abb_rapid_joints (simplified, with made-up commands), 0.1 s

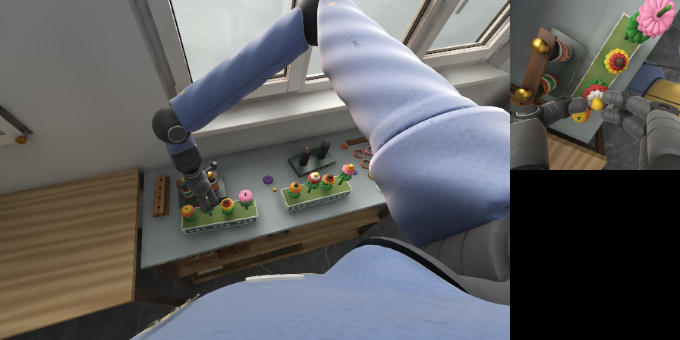R joints 92 11 -114 119 -68 -9 -10, 526 70 941, 0 1 -100, -90 -43 0, 20, tips 0 -22 159, 15 21 160, -15 21 160. Torso joints 847. Base. Head -15 55. Camera 127 -22 1652, 55 -15 -82, -26 -97 0
MoveAbsJ [92.3,11.4,-113.6,119.0,-68.2,-9.3,-9.9], v10, fine, tool0;
g_MoveTo 20.3;
Set_thumb [0.0,-22.1,158.8];
Set_index [15.2,20.6,159.7];
Set_middle [-15.2,20.7,160.3];
Set_torso [847.1];
Set_base [0.0,0.0,0.0];
Set_head [-15.0,55.0];

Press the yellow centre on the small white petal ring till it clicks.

MoveAbsJ [93.2,11.5,-112.7,119.4,-68.8,-8.2,-9.5], v100, fine, tool0;
g_MoveTo 20.7;
Set_thumb [0.0,-22.3,158.8];
Set_index [15.2,20.7,159.6];
Set_middle [-15.2,21.2,160.3];
Set_head [-14.9,54.9];
